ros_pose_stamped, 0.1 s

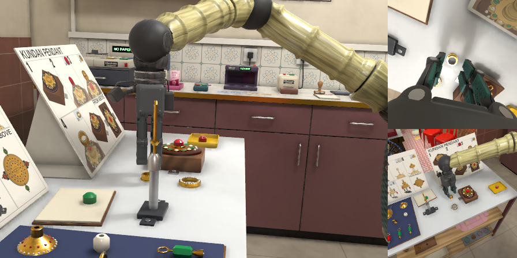R 755 111 909, -1 0 -100, 17 -99 0, 42. Camera 641 963 1152, 2 -98 -21, -100 -3 4
pose: {position: {x: 0.7554, y: 0.1105, z: 0.9088}, orientation: {x: -0.996, y: -0.084, z: 0.003, w: 0.000}}
gripper: {position: 0.0418}

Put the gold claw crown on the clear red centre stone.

pose: {position: {x: 0.7556, y: 0.1114, z: 0.8936}, orientation: {x: -0.996, y: -0.085, z: -0.002, w: 0.002}}
